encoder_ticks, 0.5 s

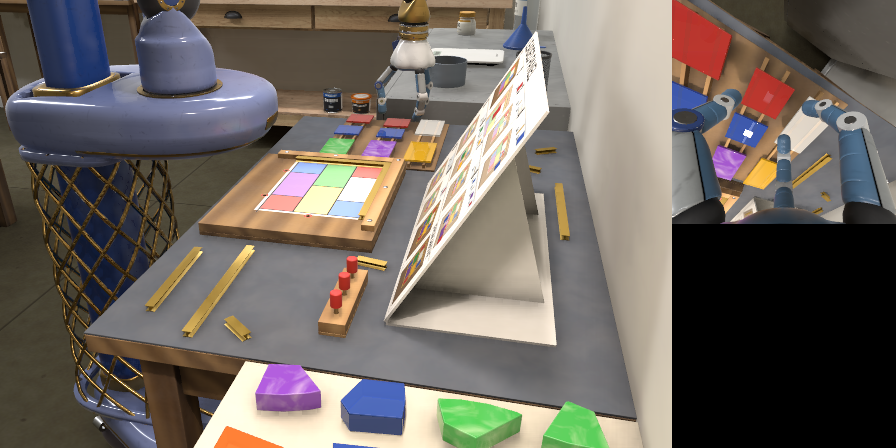R joints -34 41 -5 102 5 38 25, 466 240 43, 0 -1 -100, 100 2 0, 67, tips 0 -60 146, 28 16 148, -28 16 148. Torso joints 585. Base. Camera 665 -1079 435, -24 86 -45, 97 26 -2
1658,2518,1995,3205,2103,2476,2338,67,0,-60,146,28,16,148,-28,16,148,585,0,0,2048

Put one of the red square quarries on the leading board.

1655,2557,1998,3201,2108,2441,2345,60,0,-65,147,21,12,147,-21,12,147,585,0,0,2048
